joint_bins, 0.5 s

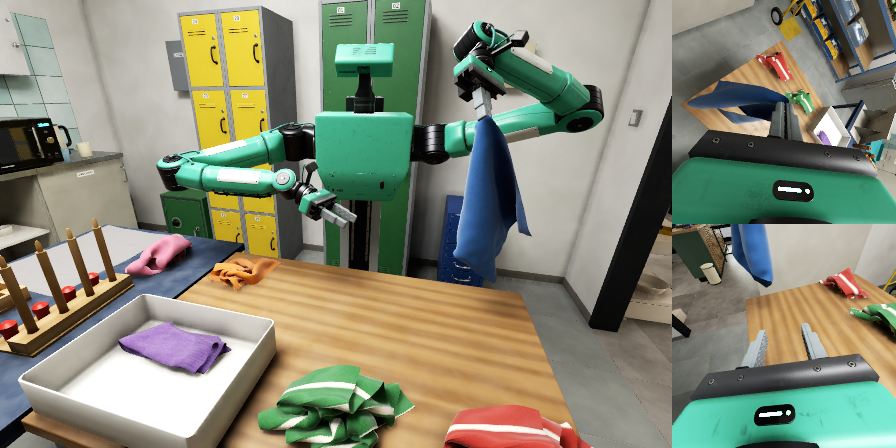R joints 73 56 -87 139 -145 26 39, 449 -23 207, 39 85 -35, 92 -39 8, 50. L joints 122 58 -78 123 85 -94 100, 518 261 475, 71 -1 -71, 40 -82 41, 2. Torso joints 596. Base. Camera 1232 23 516, -92 -9 -38, -9 100 0

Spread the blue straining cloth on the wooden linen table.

126 122 130 128 124 135 131 116 127 135 129 130 127 130 126 0 128 129 54 91
